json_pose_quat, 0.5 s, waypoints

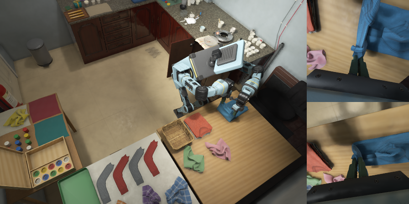R 429 0 884, 26 -10 -96, -8 99 -12, 6. L 576 14 885, 15 -10 -98, -10 99 -12, 4. Base. Camera 1043 -1056 2361, -50 27 -83, 44 90 3
{"right": {"position": [0.429, 0.000, 0.884], "rotation": [0.130, -0.048, 0.989, -0.057], "gripper": 0.006}, "left": {"position": [0.576, 0.014, 0.885], "rotation": [0.074, -0.052, 0.994, -0.054], "gripper": 0.004}, "base": [0.000, 0.000, 0.000]}

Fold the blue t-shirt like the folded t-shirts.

{"right": {"rotation": [0.129, -0.048, 0.989, -0.058], "gripper": 0.004}, "left": {"position": [0.576, 0.015, 0.885], "rotation": [0.074, -0.052, 0.994, -0.055], "gripper": 0.000}, "base": [-0.010, 0.080, 0.000]}
